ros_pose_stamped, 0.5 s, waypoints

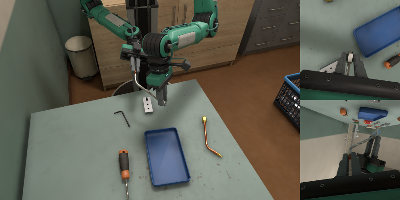R 460 -77 960, 99 -5 -10, 1 95 -33, 8. L 591 11 921, 24 8 -97, 81 -56 15, 19. Camera 1122 -90 1505, -68 7 -73, 11 99 -1
right_pose: {position: {x: 0.4598, y: -0.0772, z: 0.9596}, orientation: {x: -0.106, y: 0.735, z: -0.127, w: 0.657}}
right_gripper: {position: 0.0075}
left_pose: {position: {x: 0.5914, y: 0.0111, z: 0.9205}, orientation: {x: 0.876, y: 0.466, z: 0.125, w: 0.022}}
left_gripper: {position: 0.0186}

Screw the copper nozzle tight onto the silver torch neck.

right_pose: {position: {x: 0.4594, y: -0.0773, z: 0.9599}, orientation: {x: 0.247, y: 0.701, z: 0.194, w: 0.640}}
right_gripper: {position: 0.0046}
left_pose: {position: {x: 0.5915, y: 0.0111, z: 0.9206}, orientation: {x: 0.875, y: 0.467, z: 0.125, w: 0.022}}
left_gripper: {position: 0.0000}
